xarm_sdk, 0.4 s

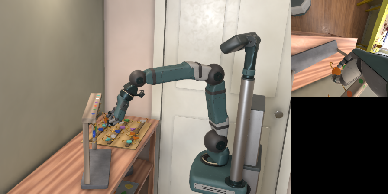R 515 269 264, 79 -17 -59, -28 76 -59, 15, tips 15 26 124, 15 67 125, 7 44 69. Base. Camera -97 1491 798, 32 -90 -30, -94 -34 3
arm.set_servo_cartesian([514.9, 269.2, 263.7, -134.7, 33.6, -130.7])
arm.set_gripper_position(133)
arm.move_thumb(15.1, 25.6, 124.1)
arm.move_index(15.4, 67.2, 125.1)
arm.move_middle(6.7, 43.9, 68.5)
base.move(0.0, 0.0, 0.0)

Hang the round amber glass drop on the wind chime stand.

arm.set_servo_cartesian([534.1, 277.4, 263.5, -133.6, 36.7, -130.2])
arm.set_gripper_position(1)
arm.move_thumb(15.3, 29.2, 123.7)
arm.move_index(15.8, 63.4, 124.3)
arm.move_middle(6.6, 43.9, 68.4)
